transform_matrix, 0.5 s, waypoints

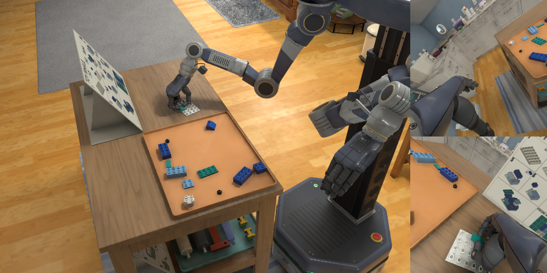R 471 -472 8, -5 15 -99, 100 -6 -6, 4, tips 18 33 106, 19 59 108, 6 45 63, -10 43 56, -22 42 51. L 381 238 180, 0 0 -100, -100 0 0, 96, tips 15 12 123, 21 -106 124, 4 -106 125, -13 -107 122, -28 -104 102. Camera 1009 638 920, -38 -65 -65, -84 53 -5
right matrix: 0.066 0.997 -0.046 0.471 0.987 -0.058 0.147 -0.472 0.143 -0.055 -0.988 0.008; gripper: 0.004; thumb: 0.018 0.033 0.106; index: 0.019 0.059 0.108; middle: 0.006 0.045 0.063; ring: -0.010 0.043 0.056; little: -0.022 0.042 0.051
left matrix: -0.001 -1.000 0.000 0.381 -1.000 0.001 -0.002 0.238 0.002 0.000 -1.000 0.180; gripper: 0.096; thumb: 0.015 0.012 0.123; index: 0.021 -0.106 0.124; middle: 0.004 -0.106 0.125; ring: -0.013 -0.107 0.122; little: -0.028 -0.104 0.102

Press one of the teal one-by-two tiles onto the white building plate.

right matrix: 0.066 0.997 -0.046 0.471 0.988 -0.058 0.146 -0.472 0.143 -0.055 -0.988 0.004; gripper: 0.000; thumb: 0.018 0.041 0.103; index: 0.020 0.052 0.105; middle: 0.006 0.044 0.063; ring: -0.011 0.042 0.057
